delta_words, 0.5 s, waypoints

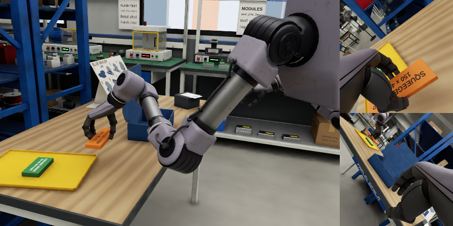R 378 356 1316, -50 85 14, -86 -47 -21, 34, tips 15 22 125, 23 71 126, 5 71 125, -13 71 122, -33 72 109. L -225 390 937, 0 100 0, 99 0 -15, 47, tips 15 -15 124, 23 -77 125, 5 -77 125, -13 -77 122, -33 -72 109. Base. Camera 498, 1 30 95, 100 -4 0

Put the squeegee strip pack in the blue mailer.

R right 0 open 1t500500500i500500500r500499500l500500500 L right 145 up 35 away 129 cw 9 close 15t501483497i499510499m500507499r500502500l500500500 B500500500
